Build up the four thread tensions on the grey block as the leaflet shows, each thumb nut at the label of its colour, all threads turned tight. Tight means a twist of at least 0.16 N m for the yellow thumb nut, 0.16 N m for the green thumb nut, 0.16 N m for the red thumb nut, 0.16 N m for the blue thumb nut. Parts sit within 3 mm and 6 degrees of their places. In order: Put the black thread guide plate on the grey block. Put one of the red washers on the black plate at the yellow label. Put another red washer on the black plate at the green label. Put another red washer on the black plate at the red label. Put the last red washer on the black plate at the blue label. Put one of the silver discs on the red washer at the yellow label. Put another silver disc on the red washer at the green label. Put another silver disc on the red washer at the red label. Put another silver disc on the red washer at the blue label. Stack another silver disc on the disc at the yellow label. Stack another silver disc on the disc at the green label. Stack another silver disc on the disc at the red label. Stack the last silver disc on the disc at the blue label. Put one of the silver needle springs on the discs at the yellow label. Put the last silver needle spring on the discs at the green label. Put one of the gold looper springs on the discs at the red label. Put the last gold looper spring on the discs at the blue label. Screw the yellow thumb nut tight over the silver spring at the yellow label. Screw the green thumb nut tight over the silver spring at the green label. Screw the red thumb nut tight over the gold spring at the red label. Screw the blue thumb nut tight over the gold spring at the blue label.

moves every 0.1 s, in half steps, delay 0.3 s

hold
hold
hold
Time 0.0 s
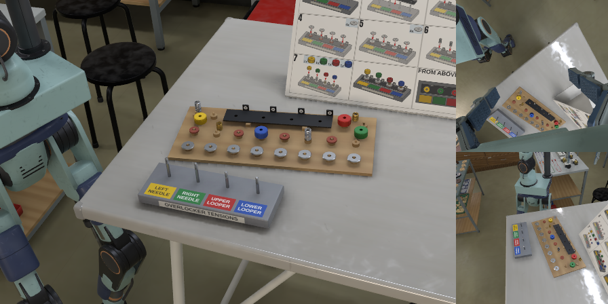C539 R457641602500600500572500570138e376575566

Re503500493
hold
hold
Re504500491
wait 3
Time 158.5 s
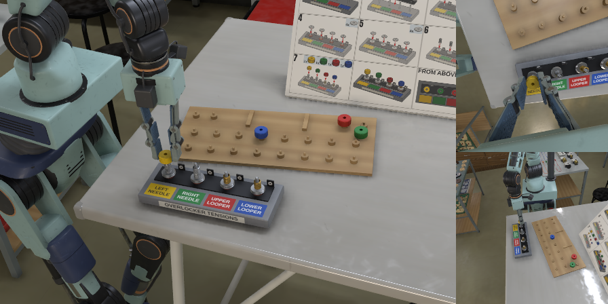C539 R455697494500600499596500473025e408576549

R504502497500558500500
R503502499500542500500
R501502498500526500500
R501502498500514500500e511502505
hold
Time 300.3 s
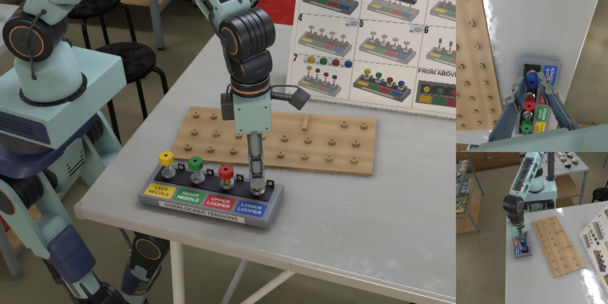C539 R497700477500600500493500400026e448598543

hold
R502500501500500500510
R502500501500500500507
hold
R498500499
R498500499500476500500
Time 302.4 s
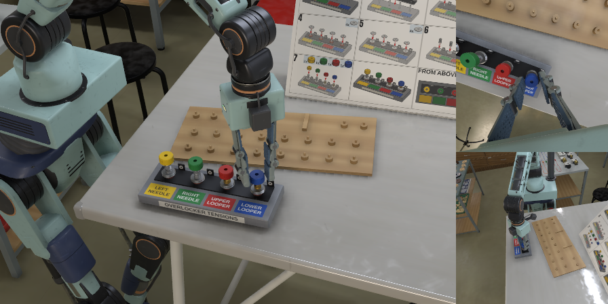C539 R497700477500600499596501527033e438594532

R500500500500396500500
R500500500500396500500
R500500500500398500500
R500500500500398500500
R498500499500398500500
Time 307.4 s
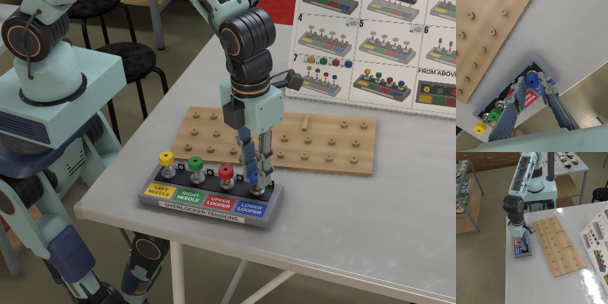C539 R497700477500600500557500418026e444596538

R502500501500580500500
R502500501502538501500
hold
hold
R502500501500500500510
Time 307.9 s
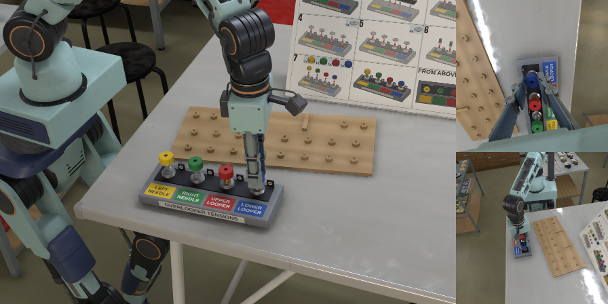C539 R497700477500600500477500403026e449599544

R502500501500500500507
hold
hold
R498500499500492500500
R498500499500456500500
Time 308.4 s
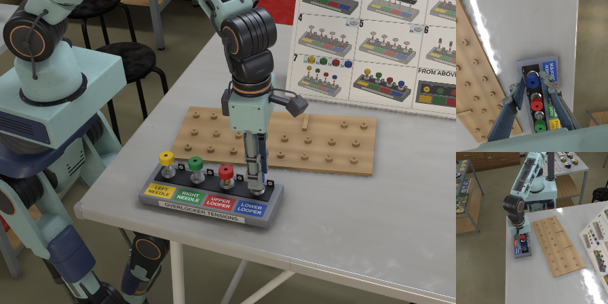C539 R497700477499600500475500403033e449599545

R498500499500416500500
R500500500501400498500
R500500500501396498500
R500500500500398500500
R500500500500396500500
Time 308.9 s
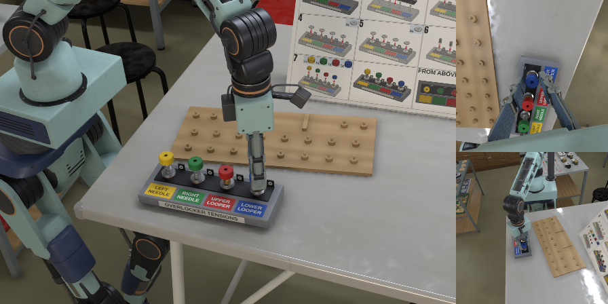C539 R497700477500600500518500402033e448598543

R500500500500396500500
R500500500500396500500
R500500500500398500500
R500500500500398500500
R500500500500398500500
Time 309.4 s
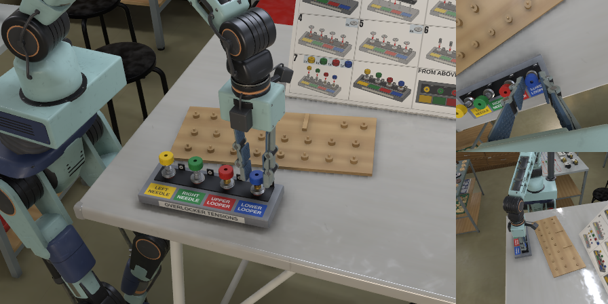C539 R497700477500600500592500460033e442595537

R500500500500398500500
R500500500501398498500
R500500500501398498500
R498500499500396500500
R500500500500396500500
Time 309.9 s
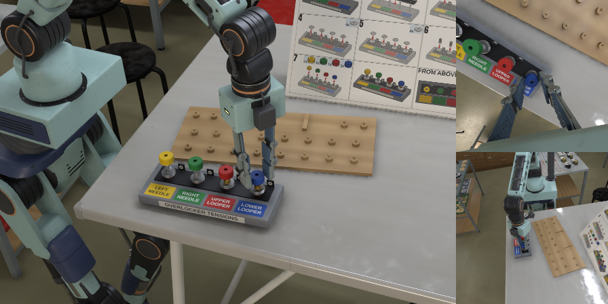C539 R497700477500600499584500554033e438593531

R500500500500398500500
R500500500500398500500
R500500500500396500500
R500500500500396500500
R500500500500400500500
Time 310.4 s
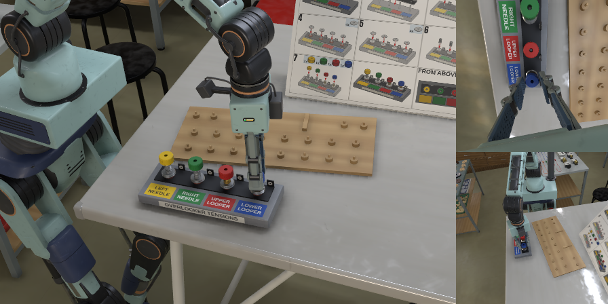C539 R497700477500600500503500600033e433593526

R498500499500398500500
R498500499500396500500
R500500500500398500500
R500500500500396500500
R500500500500396500500
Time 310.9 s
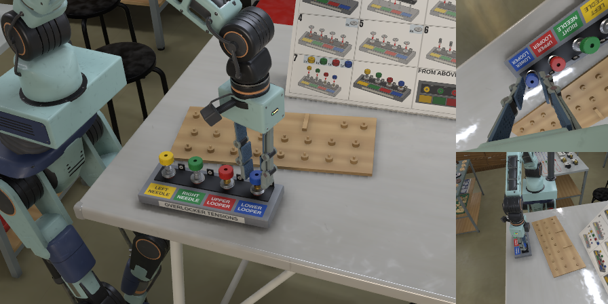C539 R497700477500600500418500557033e429593520

R500500500500398500500
R500500500500404500500
R500502500500440500500
hold
hold
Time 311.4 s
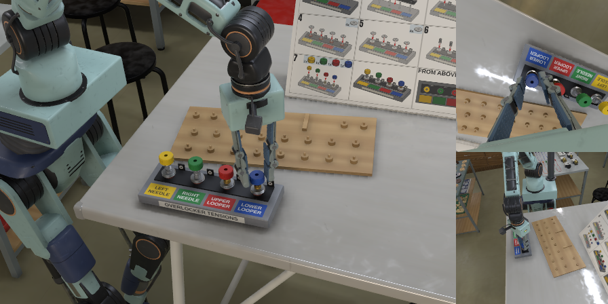C539 R497700477500600500407500464033e426594514

R500498500500500500467
hold
hold
hold
hold
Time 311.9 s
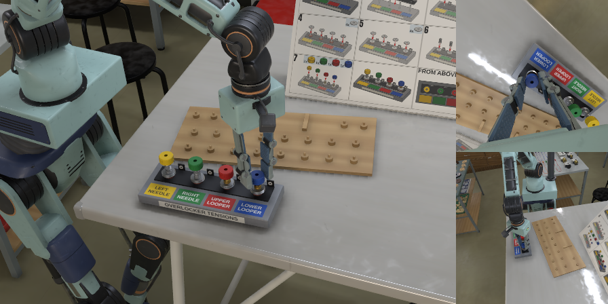C539 R497700477500600500415500448027e425595513

hold
R500500500500508500500
R500500500500544500500
R500500500500584500500
R500500500500604500500
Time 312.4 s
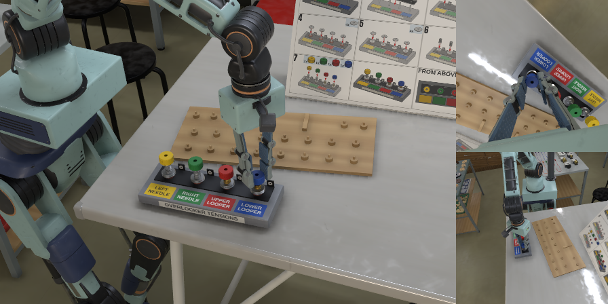C539 R497700477500600500414500449026e425595513

R500500500500604500500
R500500500500604500500
R500500500500604500500e516494527
R500500500500604500500
R502500501500604500500
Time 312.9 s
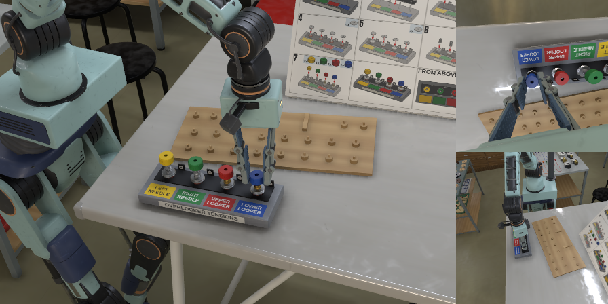C539 R497700477500600500404500528025e427594517

R502500501500606500500
R502500501499606502500
R503500499499606502500
R503500499500604500500
R503500499498606499500
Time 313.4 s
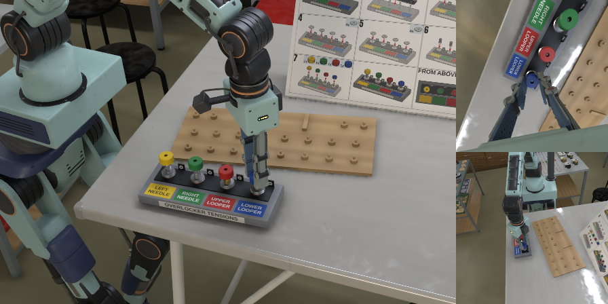C539 R497700477501600500472500596025e431593523

R503500499498606499500
R503500499500604500500
R503500499500606500500
R503500499500604500500
R503500499500606500500
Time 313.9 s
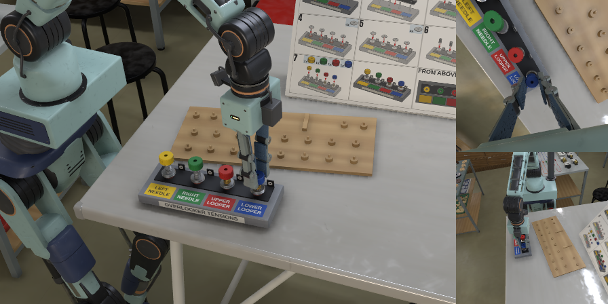C539 R497701477500600500566500575025e436593529

R503500499499606502500
R503500499499604502500
R503500499499606502500
R503500499499604502500
R503500499500590500500
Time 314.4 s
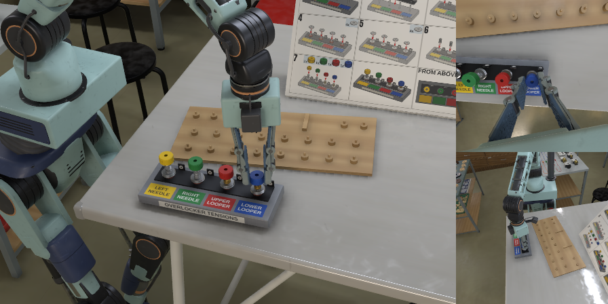C539 R497701477500600500599500486025e440594534

R503500499500580500500
R503500499500564500500
R503500499500550500500
R503500499500536500500
R503500499500524500500
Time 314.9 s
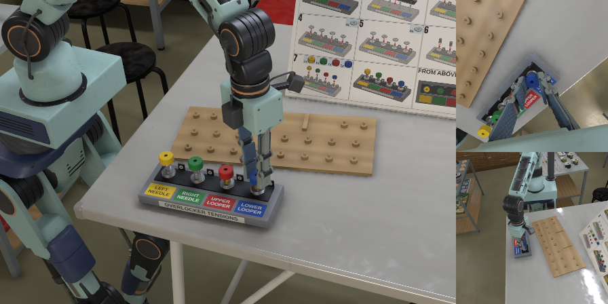C539 R497701477500600500554500416025e444596539

hold
R502500501500504500500
hold
hold
R503500499500502500510
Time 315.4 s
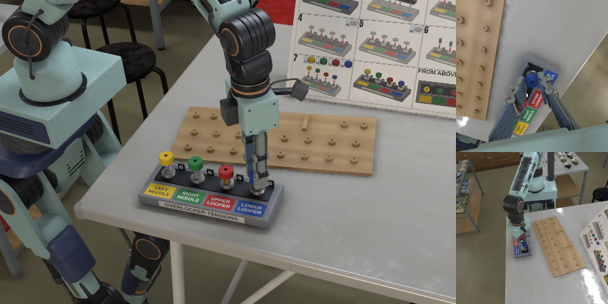C539 R497701477500600500533500406025e446597541

hold
hold
R497500501
R497492501
R500478500
R500456500
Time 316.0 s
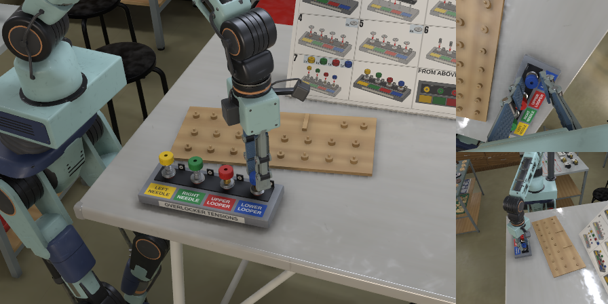C539 R497701477500600500532500405036e446597541

R500432500e486486511
R491412505500500500524
R479404517
R474410519
R479430517
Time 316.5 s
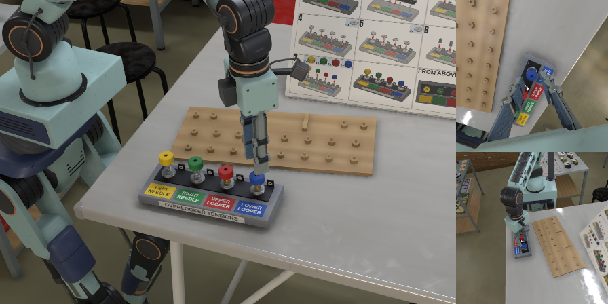C539 R497688477500600500532500405036e443594542

R489454508
R496474503
R500488500
R500496500
hold
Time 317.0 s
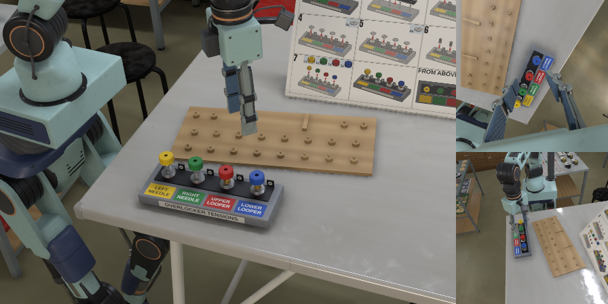C539 R492669481500600499532499405060e434587546

hold
R500500500
hold
hold
hold
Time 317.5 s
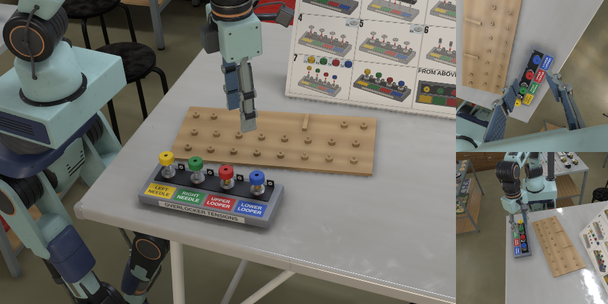C539 R492668481500600500532500405060e433587546

hold
hold
hold
hold
hold
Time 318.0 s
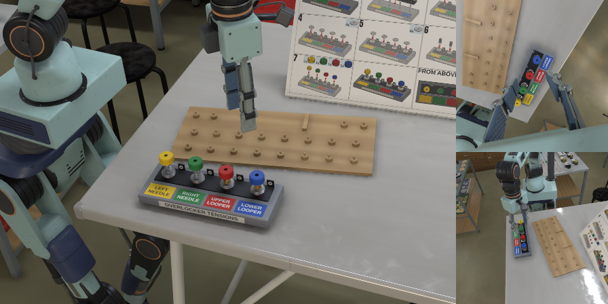C539 R492668481500600500532500405060e433587546

done
